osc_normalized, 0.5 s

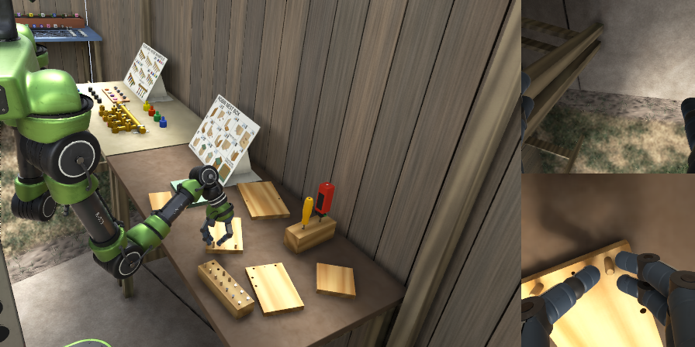R 529 -129 895, -10 1 -100, -70 71 8, 13, tips 0 -16 146, 12 15 147, -12 15 147. L 255 488 743, 20 21 -96, -97 -7 -22, 126, tips 0 75 145, 12 -74 147, -12 -74 147. Base. Camera -60 -1081 1781, 54 69 -48, 82 -57 11

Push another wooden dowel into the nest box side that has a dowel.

[-0.053, 0.032, 0.105, -0.015, -0.068, -0.001, 0.79, 0.000, 0.000, 0.000, 0.000, 0.000, 0.000, 0.000, 0.000, 0.000, 0.000, 0.000, 0.000, 0.000, 0.000, 0.000, -1.00, 0.000, 0.000, 0.000, 0.000, 0.000, 0.000, 0.000, 0.000, 0.000, 0.000, 0.000, 0.000]
